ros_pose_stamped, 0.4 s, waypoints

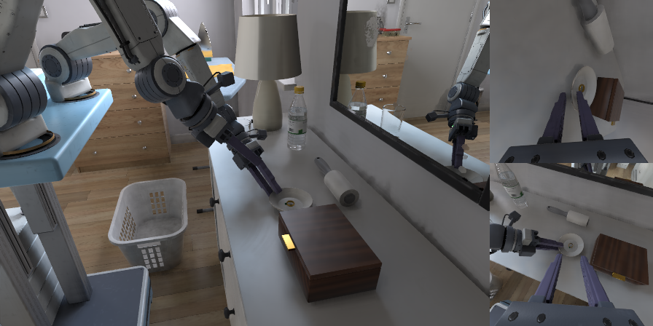R 729 -247 174, 64 19 -75, 29 -96 0, 36. L 805 -171 24, 44 -62 -66, 38 -54 75, 20. Camera 614 -823 466, 16 87 -47, 98 -19 -3
right_pose: {position: {x: 0.7286, y: -0.2472, z: 0.1744}, orientation: {x: -0.924, y: -0.135, z: -0.353, w: 0.051}}
right_gripper: {position: 0.0362}
left_pose: {position: {x: 0.8047, y: -0.1709, z: 0.0242}, orientation: {x: 0.867, y: 0.276, z: 0.126, w: 0.395}}
left_gripper: {position: 0.0203}

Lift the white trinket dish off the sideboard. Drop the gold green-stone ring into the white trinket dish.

right_pose: {position: {x: 0.7287, y: -0.2471, z: 0.1744}, orientation: {x: -0.924, y: -0.135, z: -0.353, w: 0.051}}
left_pose: {position: {x: 0.7880, y: -0.1474, z: 0.0502}, orientation: {x: 0.867, y: 0.276, z: 0.126, w: 0.395}}
